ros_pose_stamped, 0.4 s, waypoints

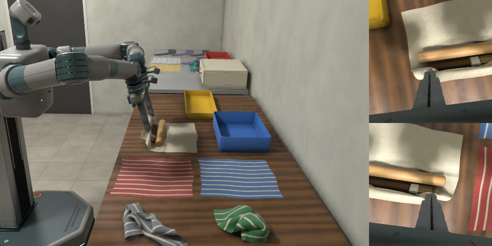R 625 -181 83, 25 0 -97, -1 -100 0, 2. L 627 8 83, 24 -1 -97, -1 -100 0, 2. Base. Camera 753 -1606 676, 2 93 -37, 100 -2 2
right_pose: {position: {x: 0.6251, y: -0.1812, z: 0.0825}, orientation: {x: 0.992, y: -0.004, z: 0.124, w: 0.001}}
right_gripper: {position: 0.0019}
left_pose: {position: {x: 0.6269, y: 0.0081, z: 0.0831}, orientation: {x: 0.992, y: -0.007, z: 0.123, w: 0.002}}
left_gripper: {position: 0.0019}
base: {forward: 0.0000, left: 0.0000, turn_left: 0.000}

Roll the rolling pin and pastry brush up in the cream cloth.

right_pose: {position: {x: 0.6437, y: -0.1825, z: 0.0872}, orientation: {x: 0.995, y: -0.004, z: 0.102, w: 0.004}}
right_gripper: {position: 0.0000}
left_pose: {position: {x: 0.6451, y: 0.0094, z: 0.0869}, orientation: {x: 0.995, y: -0.007, z: 0.101, w: 0.000}}
left_gripper: {position: 0.0000}
base: {forward: 0.0000, left: 0.0002, turn_left: 0.000}
